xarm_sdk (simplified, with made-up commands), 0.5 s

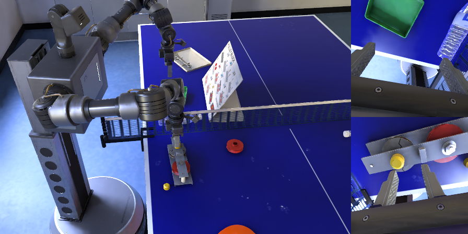R 495 -51 124, -1 0 -100, 26 -96 0, 40. L 401 378 236, -1 0 -100, 27 -96 0, 110. Camera 642 -1153 1160, -10 77 -63, 99 12 -1
right.set_servo_cartesian([494.7, -51.2, 123.7, 179.9, 0.3, 15.3])
right.set_gripper_position(309)
left.set_servo_cartesian([401.4, 378.0, 236.0, -180.0, 0.3, 15.8])
left.set_gripper_position(850)

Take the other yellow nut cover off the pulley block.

right.set_servo_cartesian([498.7, -26.9, 106.4, 180.0, 0.1, 15.3])
left.set_servo_cartesian([401.4, 377.9, 236.1, -180.0, 0.3, 15.8])
